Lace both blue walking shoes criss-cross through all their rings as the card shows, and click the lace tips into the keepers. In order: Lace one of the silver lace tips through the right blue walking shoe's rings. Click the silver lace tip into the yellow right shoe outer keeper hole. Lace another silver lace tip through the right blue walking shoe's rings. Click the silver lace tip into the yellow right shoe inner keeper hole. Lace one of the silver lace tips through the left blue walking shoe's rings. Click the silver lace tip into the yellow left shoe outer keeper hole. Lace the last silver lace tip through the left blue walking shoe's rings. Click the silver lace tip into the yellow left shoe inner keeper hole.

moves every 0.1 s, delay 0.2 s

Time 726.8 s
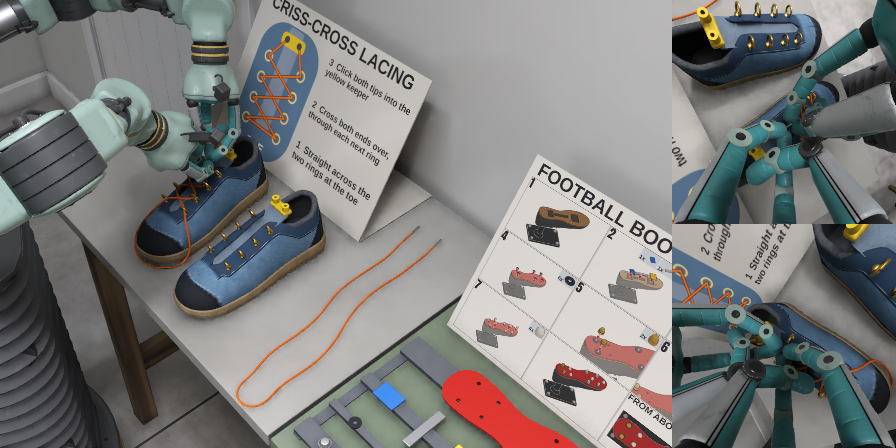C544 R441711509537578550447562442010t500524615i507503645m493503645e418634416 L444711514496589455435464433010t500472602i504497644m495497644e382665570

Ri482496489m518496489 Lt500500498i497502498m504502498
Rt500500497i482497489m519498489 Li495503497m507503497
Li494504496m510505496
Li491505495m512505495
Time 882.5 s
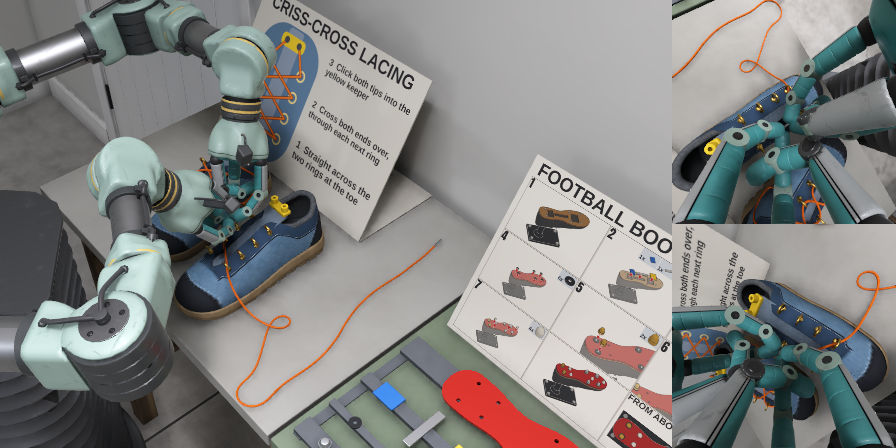C544 R453713477545578544438562452007t500524611i505501644m495501644e437667381 L455713481489589456425464445014t500472601i507494644m494494644e413673555

Ri497500499m504500499 Li501500502m498500502
Rt500500499m503500499 Lt500500498i499502502m500502502
Ri496500498m505501498 Lm502503501
Ri493500497m507500497 Li498502500
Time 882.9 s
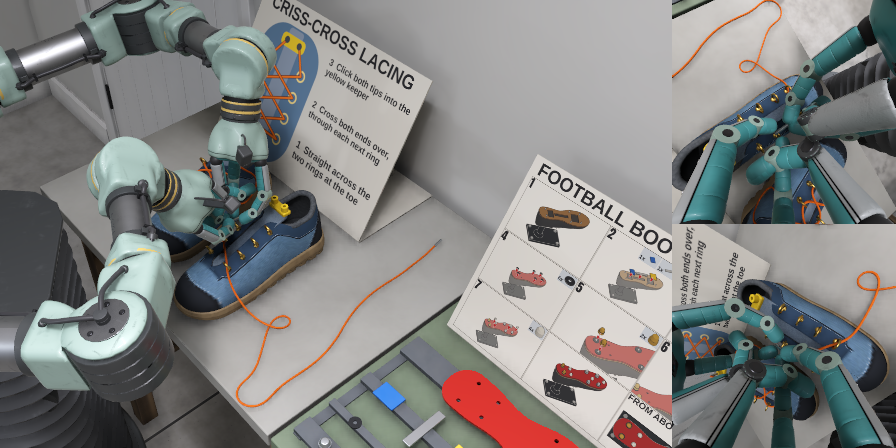C544 R453713477545578544438562452007t500524611i505501644m495501644e437667382 L455713480489589456425464445025t500472602i514490646m486491646e413673555

Rt500500501i491500495m510500495
Ri489499493m512500493
Rt500500502i486499492m514500492 Lt500500501
Rt500500502i484498490m516499490
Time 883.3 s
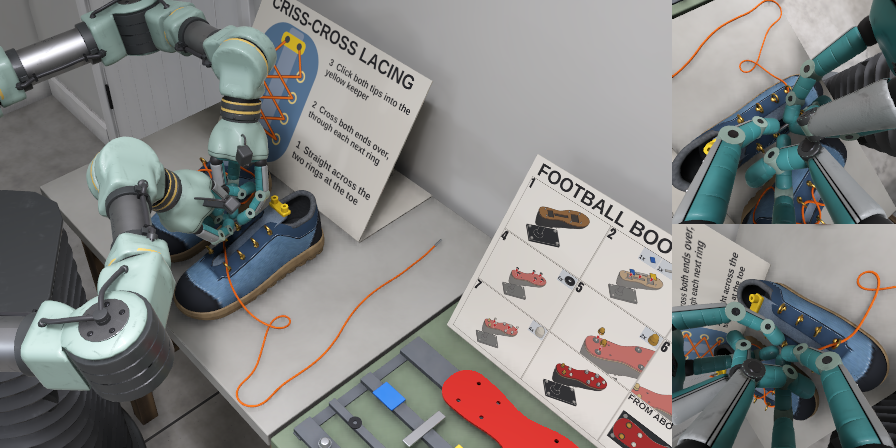C544 R453713477545578544438562452007t500524610i505502644m495502644e437667382 L455713481489589456425464445021t500472600i512493646m488493646e413673555

Lt500500502
hold
R499499498501500501500 L500498500
R500499496501501504500 L501495501t500500498
